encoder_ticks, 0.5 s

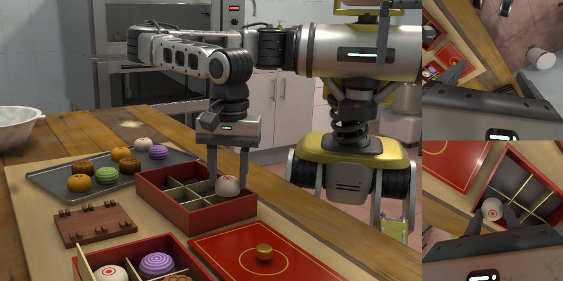R joints 96 57 -97 115 -88 87 52, 398 -230 81, -1 0 -100, 9 -100 0, 44. L joints 125 23 -92 89 122 -102 69, 398 69 312, 0 0 -100, 0 100 0, 110. Torso joints 335. Base. Camera 1115 -53 386, -92 -27 -30, -28 96 1
3136,2699,947,3355,1049,3039,2643,44,3472,2315,1001,3062,3441,887,2828,110,335,0,0,2048

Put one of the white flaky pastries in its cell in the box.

3087,2700,927,3357,994,2989,2648,43,3472,2315,1001,3062,3441,887,2829,110,336,0,0,2048
